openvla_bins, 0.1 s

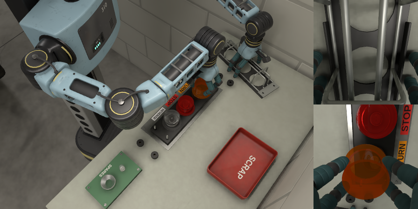R 161 -68 971, 5 50 87, -75 -56 37, 39, tips 19 -28 130, 19 28 131, -19 30 131, -19 -30 131. L 356 -161 1123, 5 50 87, -84 49 -23, 107, tips 19 62 131, 19 -62 131, -19 -62 131, -19 62 131. Base. Camera 927, -5 -50 -87

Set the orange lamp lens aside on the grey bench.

134 141 127 128 128 128 55 128 128 128 128 128 128 128 128 128 128 128 128 128 128 128 128 128 128 245 128 128 128 128 128 128 128 128 128 128 128 128 128 128 128
